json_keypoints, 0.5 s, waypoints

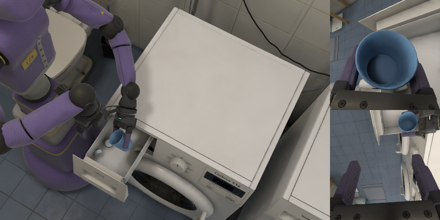R 363 -107 280, 0 0 -100, 0 100 0, 68. L 407 -44 32, 26 -82 -51, -79 13 -60, 55. Camera 701 -406 1352, -15 38 -91, 87 49 6
{"right": {"points": [363.1, -106.8, 399.6, 362.7, -150.8, 279.6, 362.8, -62.8, 279.6]}, "left": {"points": [375.8, 53.9, 93.8, 377.1, -39.2, 9.4, 436.0, -49.3, 54.8]}}

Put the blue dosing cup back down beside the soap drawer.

{"right": {"points": [362.6, -105.2, 399.9, 362.2, -149.2, 279.9, 362.3, -61.2, 279.9]}, "left": {"points": [362.1, 162.7, 124.0, 326.6, 68.3, 50.7, 389.8, 53.8, 70.0]}}
